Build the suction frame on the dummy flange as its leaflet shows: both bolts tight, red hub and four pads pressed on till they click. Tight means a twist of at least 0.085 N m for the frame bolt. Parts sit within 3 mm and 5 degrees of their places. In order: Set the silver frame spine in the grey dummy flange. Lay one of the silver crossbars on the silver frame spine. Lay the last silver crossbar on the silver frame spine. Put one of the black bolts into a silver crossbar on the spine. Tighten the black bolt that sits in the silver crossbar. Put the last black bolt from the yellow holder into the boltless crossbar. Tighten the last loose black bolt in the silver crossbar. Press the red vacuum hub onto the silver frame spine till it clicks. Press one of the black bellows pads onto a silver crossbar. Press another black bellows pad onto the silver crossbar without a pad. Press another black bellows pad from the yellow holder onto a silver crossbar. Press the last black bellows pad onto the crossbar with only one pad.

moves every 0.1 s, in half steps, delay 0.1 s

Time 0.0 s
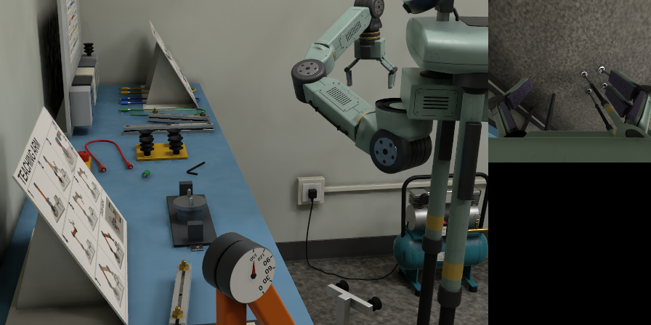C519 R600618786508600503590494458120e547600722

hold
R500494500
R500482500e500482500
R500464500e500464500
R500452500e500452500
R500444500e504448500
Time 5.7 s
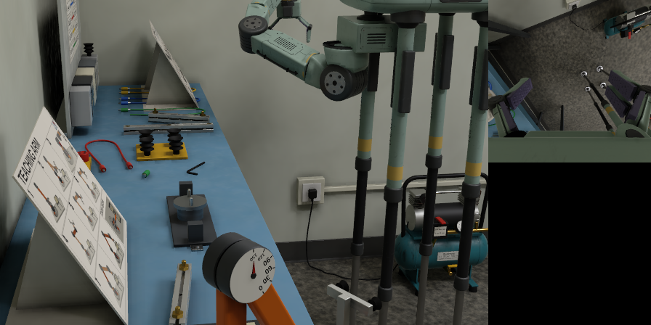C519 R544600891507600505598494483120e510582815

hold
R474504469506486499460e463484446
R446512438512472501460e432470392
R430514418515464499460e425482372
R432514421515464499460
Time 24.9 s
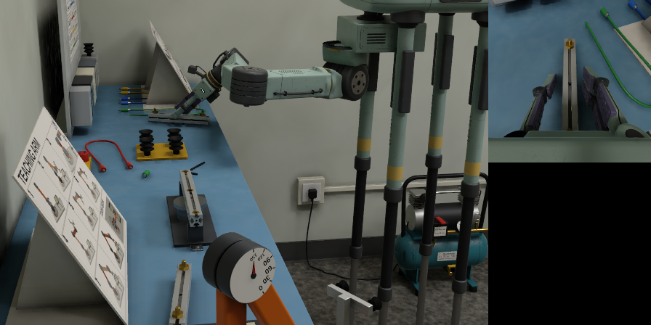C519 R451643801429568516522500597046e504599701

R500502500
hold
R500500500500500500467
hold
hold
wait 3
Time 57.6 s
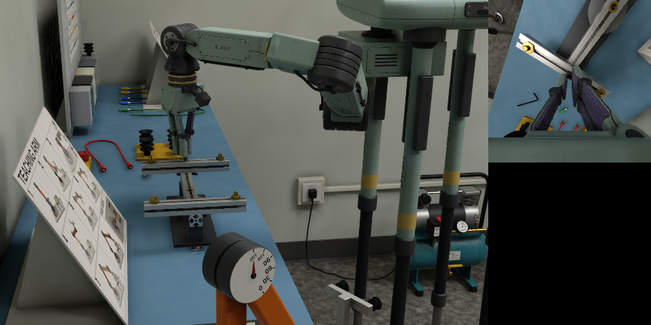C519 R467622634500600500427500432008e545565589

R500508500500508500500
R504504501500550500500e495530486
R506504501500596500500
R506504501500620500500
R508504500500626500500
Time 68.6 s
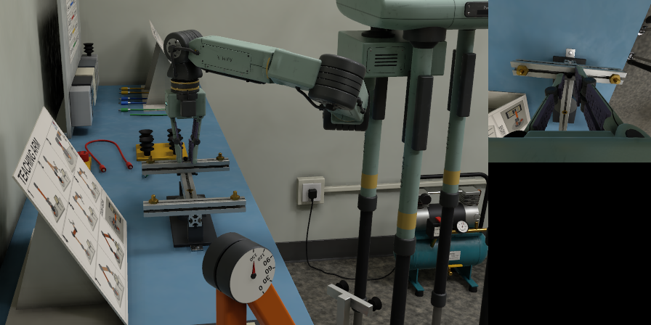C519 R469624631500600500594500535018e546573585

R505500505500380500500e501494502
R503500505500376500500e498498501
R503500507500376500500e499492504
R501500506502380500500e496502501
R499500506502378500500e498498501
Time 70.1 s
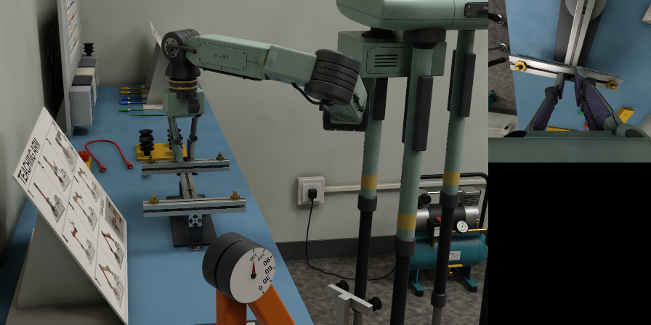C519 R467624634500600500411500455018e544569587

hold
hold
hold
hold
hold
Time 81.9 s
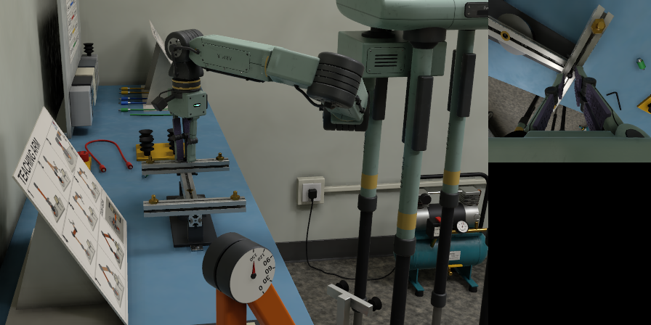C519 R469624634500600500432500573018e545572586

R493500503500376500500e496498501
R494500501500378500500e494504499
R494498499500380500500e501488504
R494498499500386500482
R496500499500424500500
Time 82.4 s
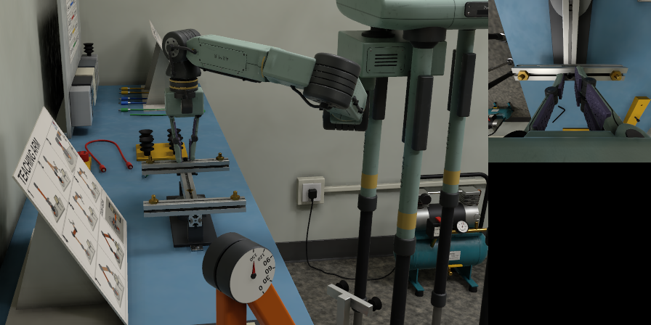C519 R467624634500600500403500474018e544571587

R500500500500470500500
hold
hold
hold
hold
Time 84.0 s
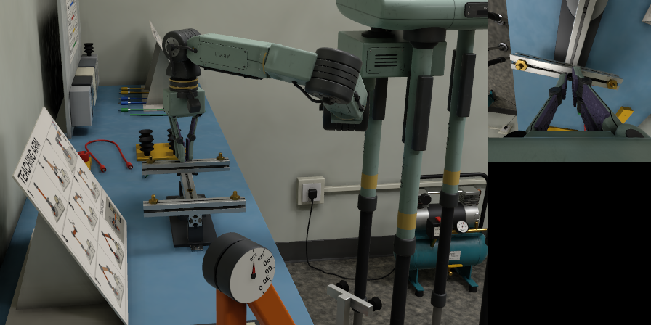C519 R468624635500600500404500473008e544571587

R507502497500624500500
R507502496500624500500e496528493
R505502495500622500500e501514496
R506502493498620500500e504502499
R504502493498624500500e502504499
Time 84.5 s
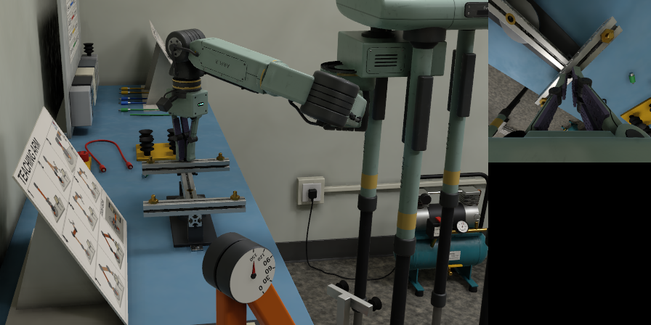C519 R469624634499600500430499572008e542581584

R502502492498622500500e506492501
R502502492498624500500e502502499
R500502492498622500500e504494501
R498502491498622500500e500506498
R497502493498620500500e502496500
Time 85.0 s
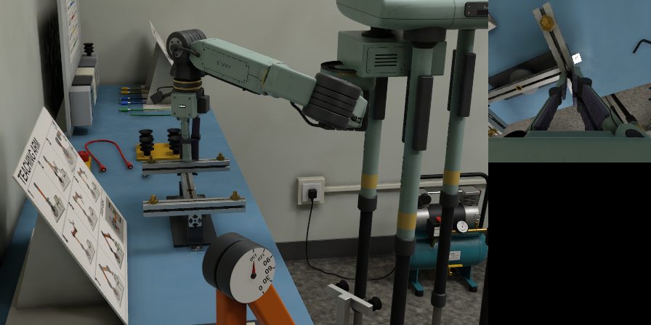C519 R470624633499600500533500594008e544581583

R496502493498622500500e496506499
R495502495499620498500e500494502
R495502495499620498500e494504501
R495502497498622500500e497492503
R494502499500624500500e494504501
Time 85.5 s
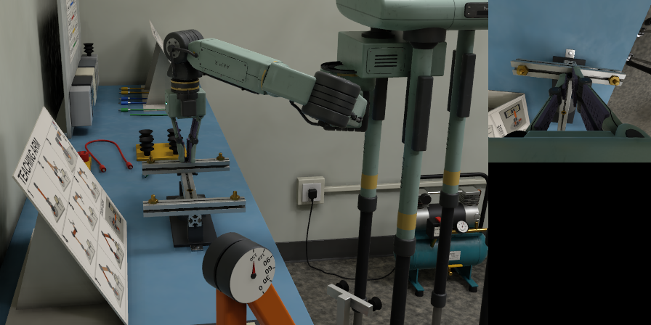C519 R468624632500600500599500516008e543581583

R494502501500622500500e493498503
R494502501498620500500e492504500
R495502503498620500500e493496503
R495502503500624500500e496500501
R497502503500616500500
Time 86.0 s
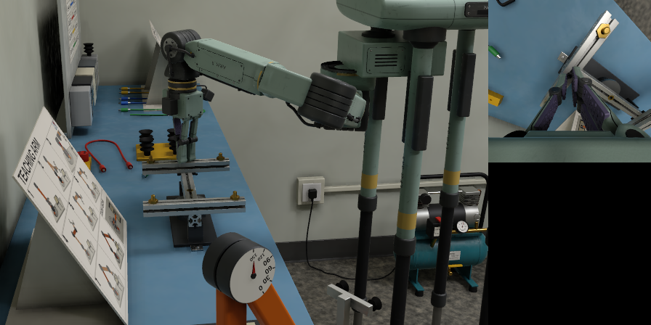C519 R467624632500600500560500420008e541581584

R498502501500574502500
R498502500500530502514
R499502498500506500510
hold
R500504502500500500500
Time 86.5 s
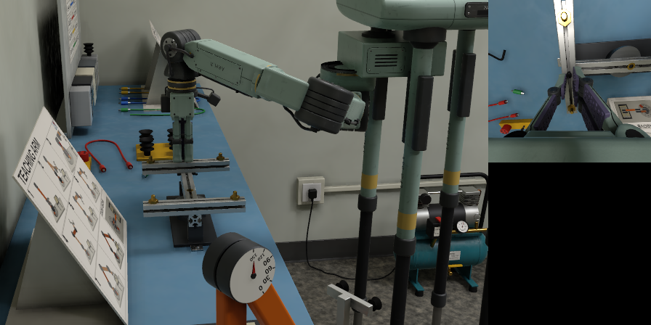C519 R467624633500600500508500400014e540584583

hold
hold
hold
R501500496500452500500
R501500494500402500500
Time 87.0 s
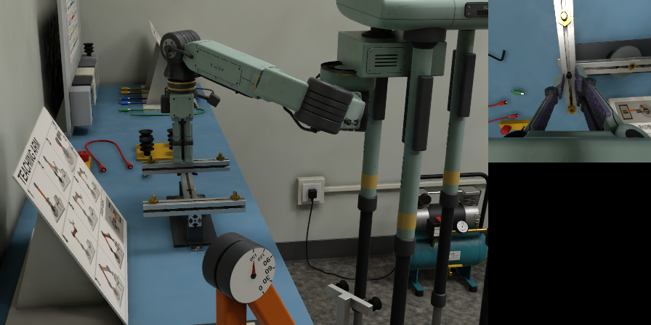C519 R467625633500600500508500400018e540584583

R503500495500378500500e522452509
R505500497500378500500
R505500495500380500500
R505500497502380500500e514484503
R507500497502380500500e512492501
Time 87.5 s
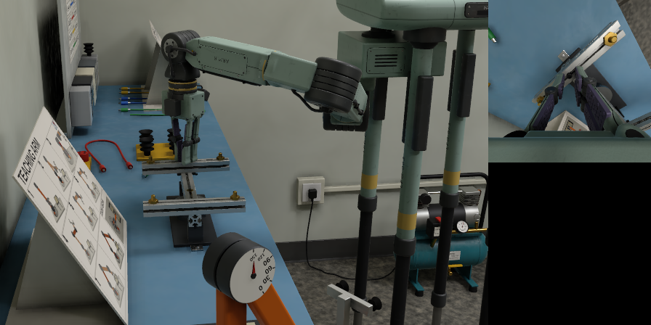C519 R467625632500600499588500452018e544573586

R506500499500378500500e507502497
R506500501500378500500e504500499
R505500503500378500500e502502499
R505500503500376500500e500504498
R505500505500378500500e502498500
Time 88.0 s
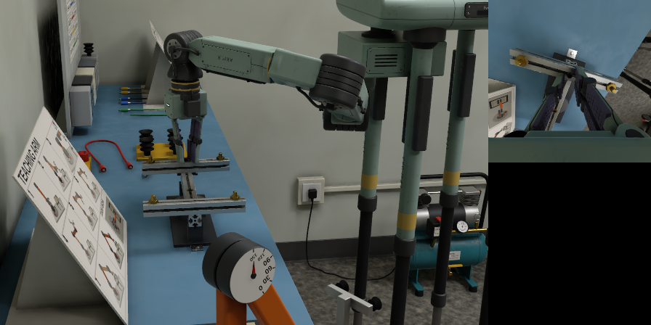C519 R469625632500600500584500555018e546572586

R503500507500378500500e500504498
R503500507500378500500e498502500
R501500506500378500500e496502499
R499500506500380500500e496502499
R499500506500376500500e495498503
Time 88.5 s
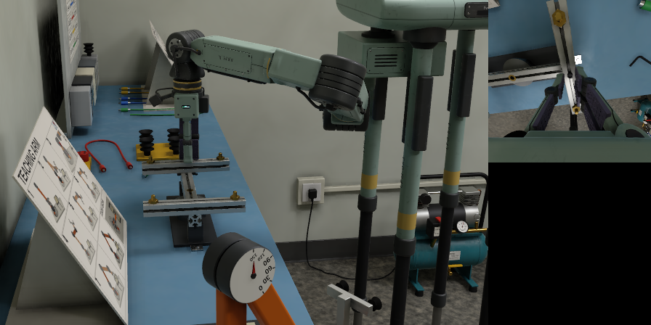C519 R470624633500600500491500600018e546573586

R497500505500376500500e495496503
R495500505500376500500e497488505
R493500504500380500500e492502500
R493500503500380500500e494500501
R494500501502378500500e494506499
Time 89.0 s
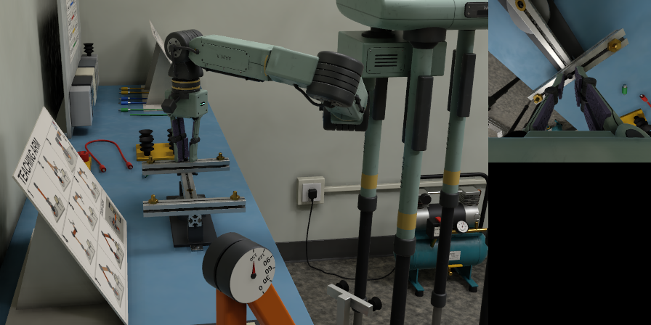C519 R469625634500600500407500537018e545572586

R494498499500376500500e501488504
R494500499500386500482
R496500499500428500500
R499500498500470500500
hold
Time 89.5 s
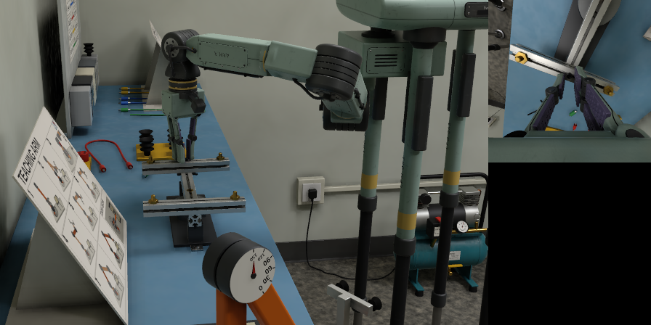C519 R467625634500600500417500445014e545568588

hold
R500500500
hold
hold
R502500500500550500500
R506500501500598500500
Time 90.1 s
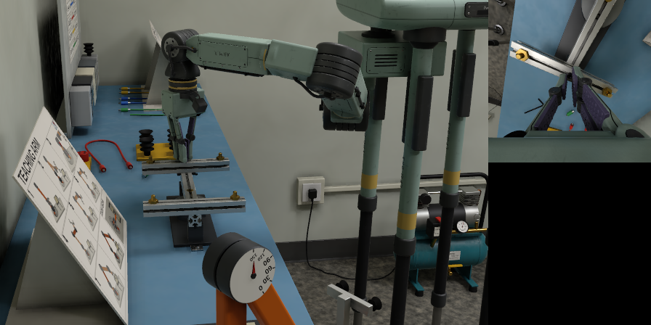C519 R467624634500600500418500443008e545567588

R506500499500620500500e488554481
R506500499500620500500
R507500497500622500500
R507502496500624500500e496530491
R505502495500620500500e501516494
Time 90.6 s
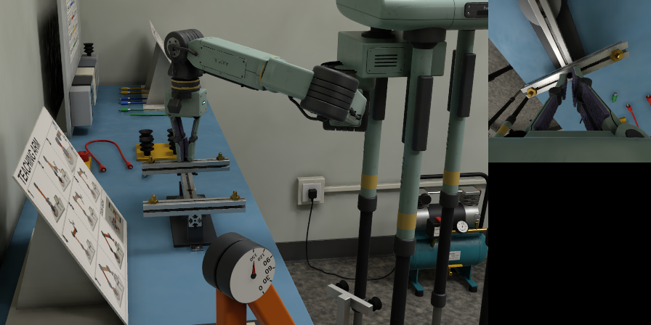C519 R469624634500600500408500538008e542579584

R506502493498624500500e504502499
R504502493498624500500e504502499
R502502492498624500500e508492500
R502502492500622500500e504502499
R500502492500622500500e504496501
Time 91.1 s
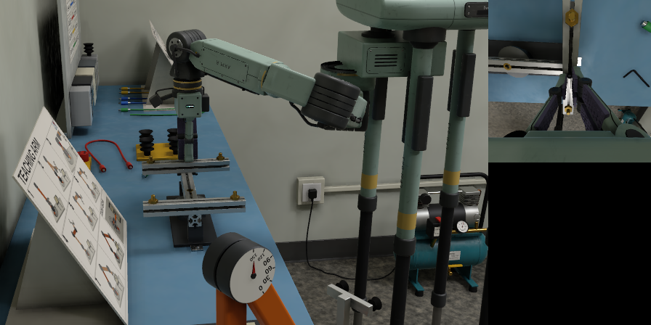C519 R470624633499600500492500600008e543581583

R498502491498624500500e498506500
R497502493498620500500e500494502
R496502493498620500500e496502501
R495502495498622500500e497492503
R495502495498624500500e494504501
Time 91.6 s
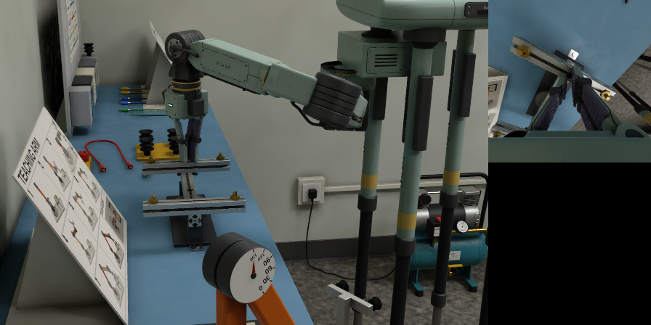C519 R469624632499600500584500554008e543581583

R493502496498624500500e495494503
R494502499498624500500e491502502
R494502501498624500500e497490503
R494502501500624500500e494502501
R495502503500622500500e496500501
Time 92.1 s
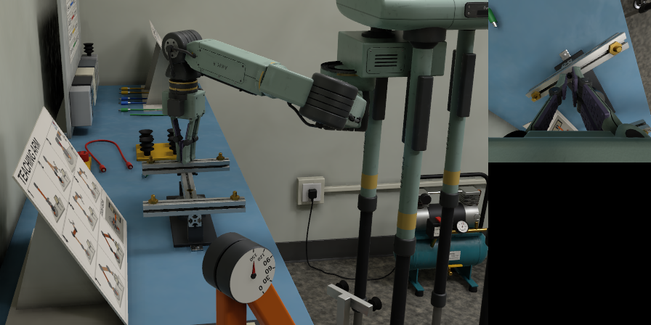C519 R467624632500600500586500449008e542581584

R495502503500622500500e494504501
R497502503498622500500
R499502504498624501500e494504501
R499502504500614500500e498502500
R500502502500574500500
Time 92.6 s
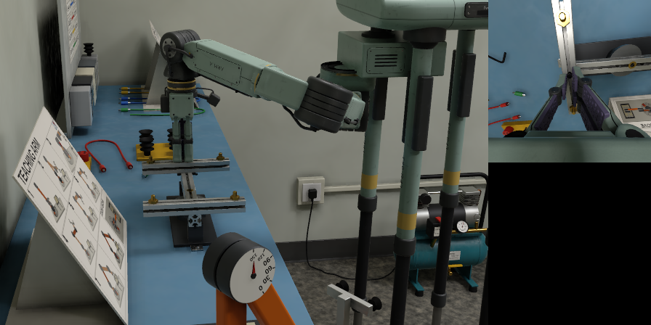C519 R467624633500600500494500400008e540583584

R498502500500530500500
hold
hold
R500502500500500500514
R500502500500500500510
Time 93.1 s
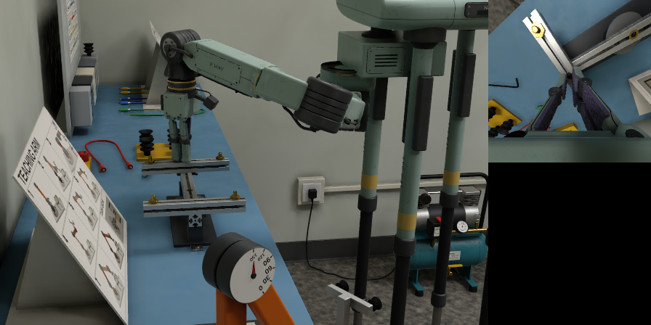C519 R467624634500600500462500408009e539583584

hold
hold
hold
hold
R493470504500494500500
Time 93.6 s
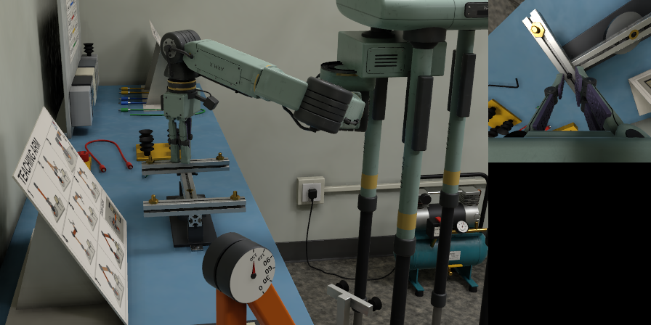C519 R467625634500600500461500408019e539583584

R479444511500486500507
R452456528500470500500
R426488542500454500500
R410508551500442500500
R408512552500440502500
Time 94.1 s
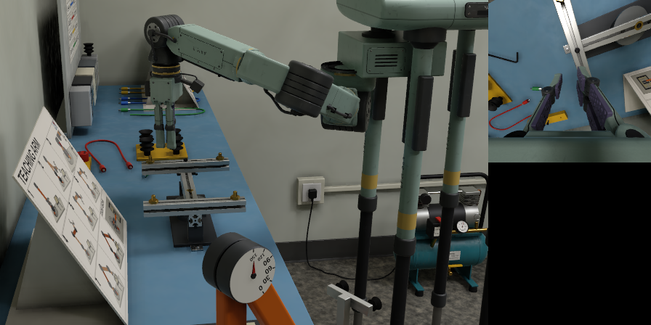C519 R455617640500600500486500401026e530577589

R410512551500440502500
R408512550500440502500
R408512550500442502500
R408512552500442502500
R408512552500440502500
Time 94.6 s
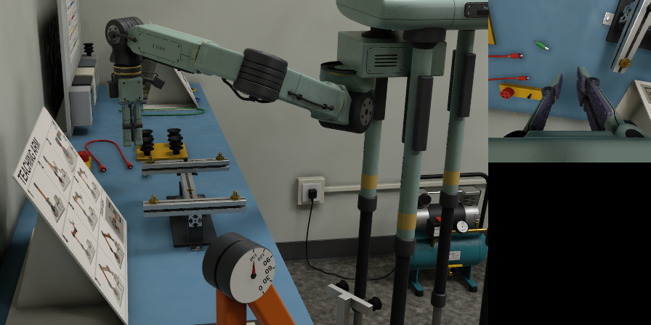C519 R432620653501600500538500407026e509573604

R408514552500440502500
R408514552500440502500
R410516551500440502500
R417520546499444504500
R424524542499446504500
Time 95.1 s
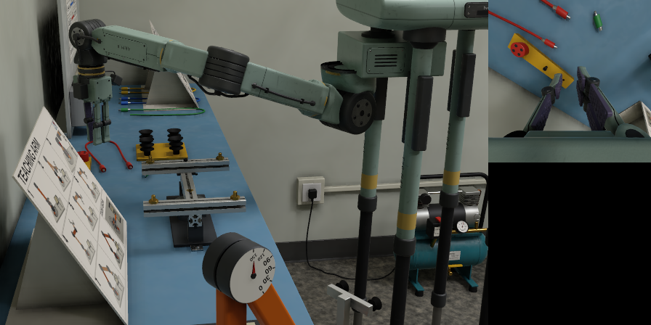C519 R409624666501600500579499439026e490575625

R444526530500456502500
R463526518500468502500
R479524509500478502500
R491524504500486502500
R498516501
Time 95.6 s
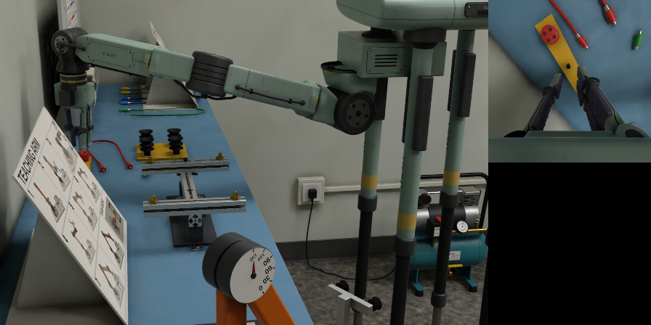C519 R398630672501600500594499467026e481580641

hold
hold
R500520502
R500538502
R500544500
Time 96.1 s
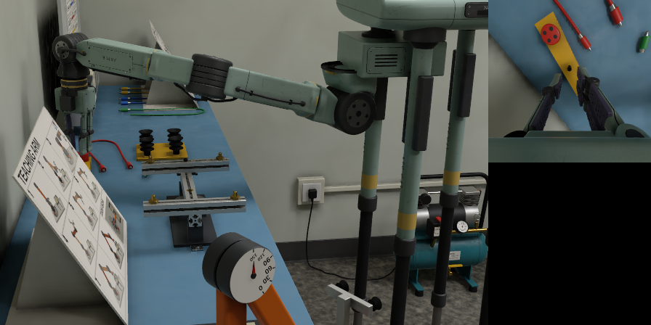C519 R398634673500600500595500468026e481581640

R500534500
R500524500
R500516500
R500510500
hold
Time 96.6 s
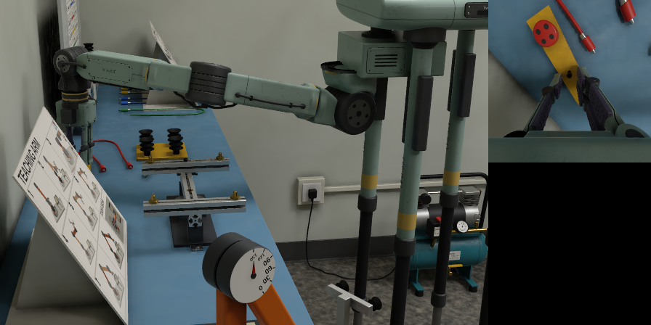C519 R398641673500600500595500468026e481585638

hold
R500500502500500500474
hold
R500500500
hold
hold
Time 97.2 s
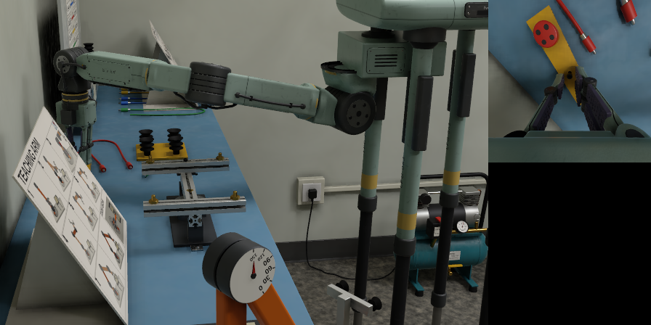C519 R398641673500600500595500468016e481585638

hold
hold
hold
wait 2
R500482500
R500464500
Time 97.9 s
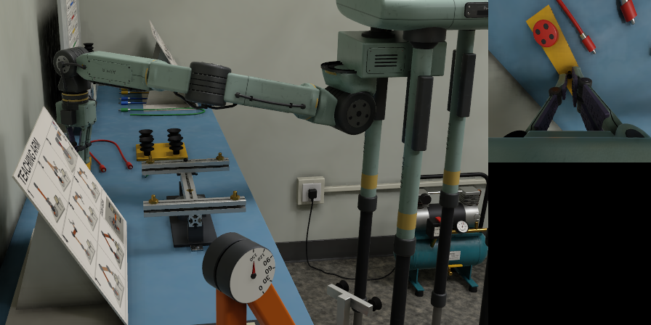C519 R398641673500600500595500468008e481585638

R500450500
R500452500
R500468500
hold
hold
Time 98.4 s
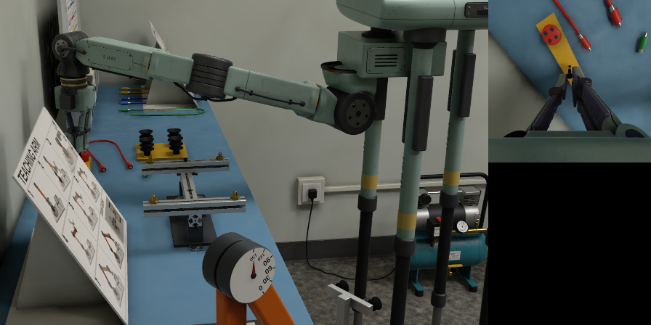C519 R398631673500600500595500468008e481581640

hold
R517480479500470500500
R535460457500438500500e532460450
R545458439500420500500e546454435
R548474437502416499500
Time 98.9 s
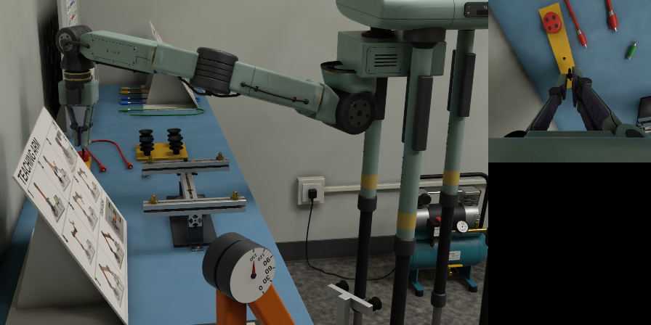C519 R402626667499600500600501495008e484577635

R548488437500414498500
R550490436500414498500e546486435
R550488438500416498500e545494439
R548490435500414498500e545504439
R548490437500414500500e548498444
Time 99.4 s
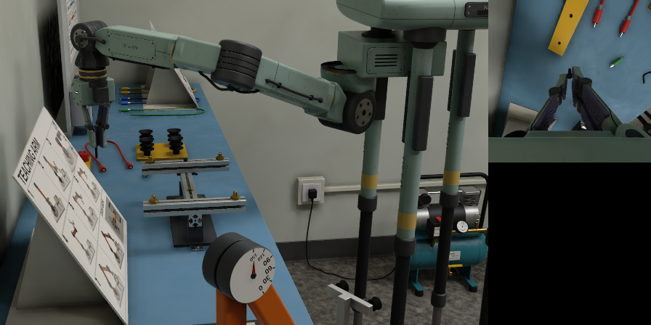C519 R415622651500600500575500566008e497571618

R547492439500414500500e548502446
R550490438500414498500e549502450
R548490435502414499500e551494457
R548490435500414498500e553500457
R549488440500414498500e550502461
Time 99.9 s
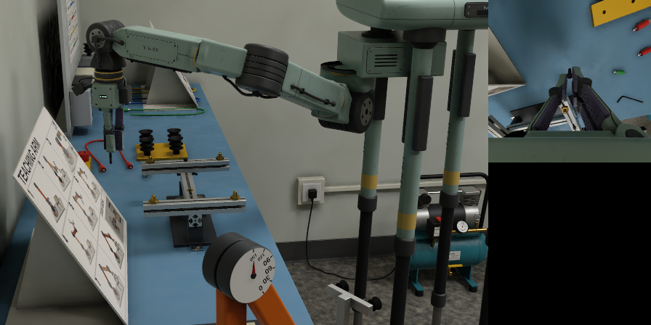C519 R427620634499600500509500600008e510570604

R547490439500414498500e553494465
R548490437500414500500e558486471
R548490437500414500500e555500468
R548490437500414500500e552502471
R548490437500414498500
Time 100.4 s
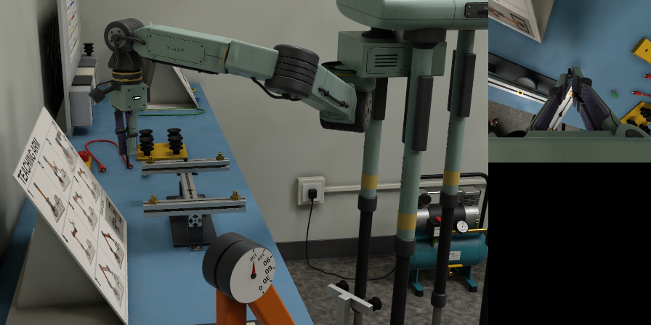C519 R439617619499600500437499577008e524569595

R549490440500416498500e554494480
R549490440500416498500e553504477
R548492437500414500500e554498482
R548490435500412500500e556488489
R548490437500414498500e551504485
